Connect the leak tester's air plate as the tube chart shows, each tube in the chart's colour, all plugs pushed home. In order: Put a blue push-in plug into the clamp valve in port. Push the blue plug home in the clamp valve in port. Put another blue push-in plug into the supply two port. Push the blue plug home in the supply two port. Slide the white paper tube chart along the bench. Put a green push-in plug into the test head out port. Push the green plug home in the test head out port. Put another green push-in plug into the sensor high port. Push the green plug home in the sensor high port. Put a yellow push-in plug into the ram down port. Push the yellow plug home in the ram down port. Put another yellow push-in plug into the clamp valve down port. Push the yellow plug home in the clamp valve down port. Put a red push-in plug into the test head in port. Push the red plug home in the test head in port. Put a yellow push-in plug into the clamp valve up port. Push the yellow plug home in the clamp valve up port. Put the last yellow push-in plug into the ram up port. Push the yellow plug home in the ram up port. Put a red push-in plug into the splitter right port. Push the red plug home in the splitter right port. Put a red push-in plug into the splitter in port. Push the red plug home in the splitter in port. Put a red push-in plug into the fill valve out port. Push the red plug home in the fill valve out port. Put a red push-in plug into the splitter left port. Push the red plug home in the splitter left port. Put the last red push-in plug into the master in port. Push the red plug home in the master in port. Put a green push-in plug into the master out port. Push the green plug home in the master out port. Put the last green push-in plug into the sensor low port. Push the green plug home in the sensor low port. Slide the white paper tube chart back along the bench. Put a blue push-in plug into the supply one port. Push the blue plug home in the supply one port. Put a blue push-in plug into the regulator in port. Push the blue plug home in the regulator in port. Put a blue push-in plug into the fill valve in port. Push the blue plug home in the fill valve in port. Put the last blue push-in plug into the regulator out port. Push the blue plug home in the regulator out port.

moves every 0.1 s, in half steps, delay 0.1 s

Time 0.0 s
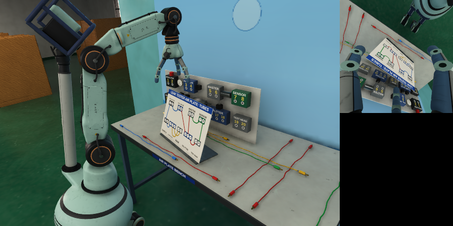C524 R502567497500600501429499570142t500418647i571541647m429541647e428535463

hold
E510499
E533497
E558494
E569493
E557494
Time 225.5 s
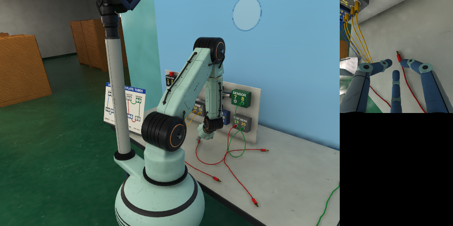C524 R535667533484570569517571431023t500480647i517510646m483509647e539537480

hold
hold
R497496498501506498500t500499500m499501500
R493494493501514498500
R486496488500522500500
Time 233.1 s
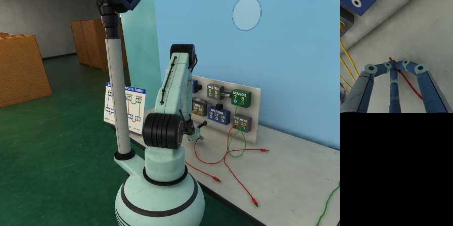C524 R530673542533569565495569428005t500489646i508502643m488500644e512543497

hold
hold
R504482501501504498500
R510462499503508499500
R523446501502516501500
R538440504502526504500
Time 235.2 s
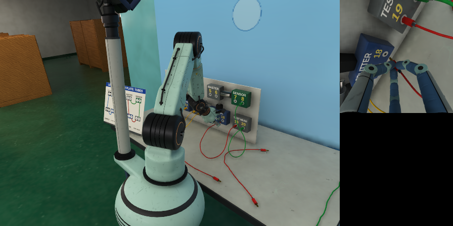C524 R560655551551573546446569451005t500489646i508502643m488500644e518531486

R520502513504490498500
R517500514
R515500514
R513498513
R512498510
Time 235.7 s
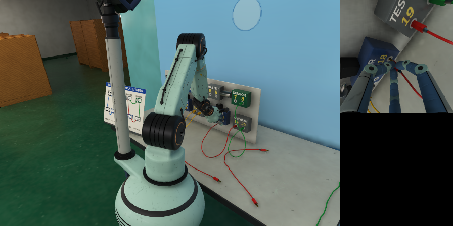C524 R564655554549571550450570449005t500489646i508502643m488500644e521533486

R512498510
hold
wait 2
Rt500499501i489496493m511497494
R503498502t500499500i500499500m501500500
R502498501500502500500t500498500i502501500m498501500
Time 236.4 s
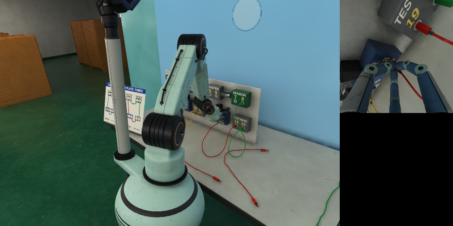C524 R566655556549571550450570449004t500490646i507503643m487501644e522533486

R498498499500504500500t500496500i504502500m497502500
R492500495501506498500m497502500
R488502492501506498500i501501500
R488504492500506500500t500496500i502502502m500503501
R493506493500506500500i503503503m501505502
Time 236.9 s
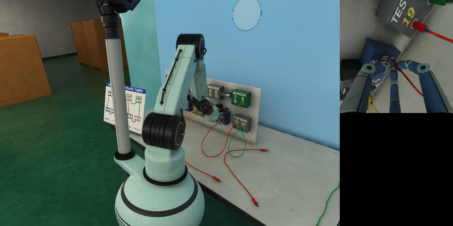C524 R564655555551571548448571452012t500486646i511505643m484503644e521533487

Rt500497501i504503503m500505502
R498502499
Rt500499500i502502501m500502500
hold
Ri491495499m509496500
Ri479488486m521488486
Ri479488486m521488486
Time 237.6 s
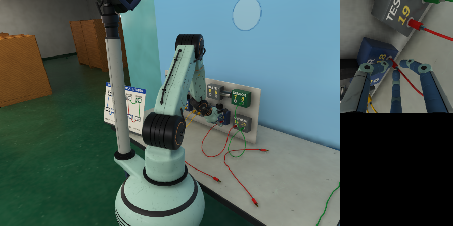C524 R564656554552571547447571453017t500482646i514508646m486508646e520533487

Ri480489484m521489484
Ri479491483m522492484
Ri478493483m523494484
Ri479493484
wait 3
R504500505
R509502508
R516502513
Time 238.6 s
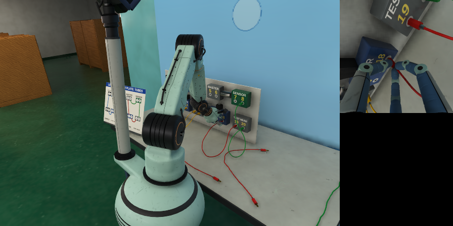C524 R563656554552571547447570452008t500481646i507501641m491502643e520533488

R521502519
R525502521
R525502521
R518498517
R516496515
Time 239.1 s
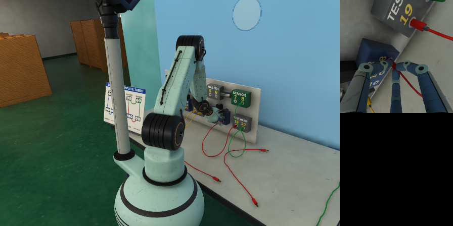C524 R565657555552571547447570452009t500482646i506504641m490505643e521535488

R507498507
R497502498
R498502496
Rm523493485
Ri479493486
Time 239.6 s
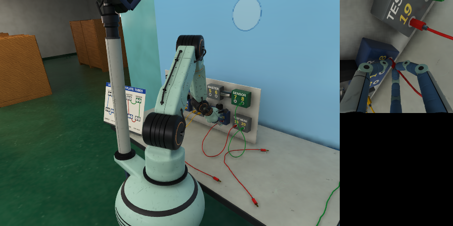C524 R565657555552571547447571453009t500480647i506502641m490503643e520534488

Rt500502499
R500498500t500499500i499502500m503502499
R498496499i515511507m490509504
R496492495i517512507m489510504
R489488491m489509504
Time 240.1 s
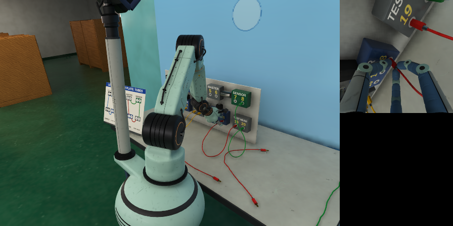C524 R564656555552571547447571453019t500479647i513508645m486508645e520534488

R484480485i503501501m497502501
R475474476502508501500i497498499m502498500
R466472464503516502500m503497499
R460474452505526503500
R454482443504534505500
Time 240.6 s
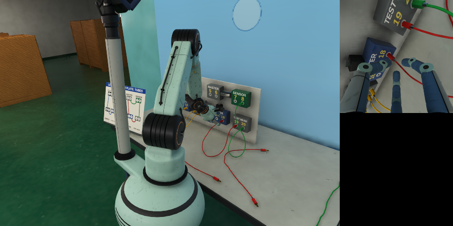C524 R558650548555571545443571458027t500479647i519511647m482511647e516528484

R452490438501538506500
R452494435498540503500
R453498433496540502500
R455502434496538502500
R456504433493538503500
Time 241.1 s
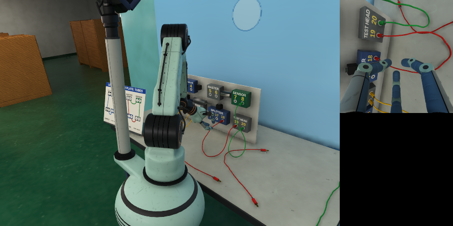C524 R546648530565572524430569481026t500479647i518511647m482511647e505522481

R456504428493540503500
R459506428492540502500
R462510427490538501500
R464512424490538501500
R468514424488538500500
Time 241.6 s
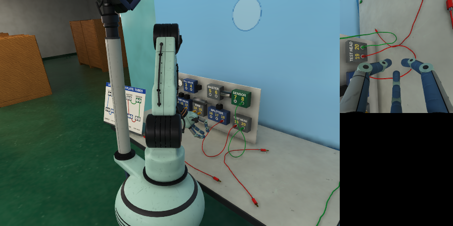C524 R536649512568574499426568500026t500479647i518511647m482511647e497521482

R475516426487538498500
R481520430487538498500
R491522437487538498500
R499524440488538500500
R506526447490540501500
